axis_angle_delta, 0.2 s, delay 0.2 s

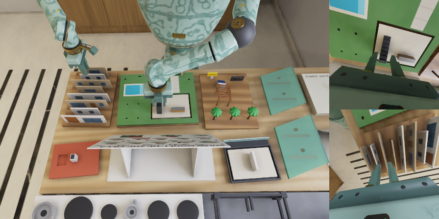R 348 -383 147, -1 1 -100, 99 10 -1, 20. L 439 -52 80, 1 0 -100, -17 99 0, 36. Base. Camera 915 48 878, -49 -8 -87, -13 99 -2

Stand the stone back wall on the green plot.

right position: 0.1 -0.1 -4.5; rotation: -0.08 -0.66 0.74 0.3; gripper: 2.1
left position: 0.6 4.2 5.7; rotation: 0.01 0.02 1.00 16.9
base: 0.0 0.0 0.0
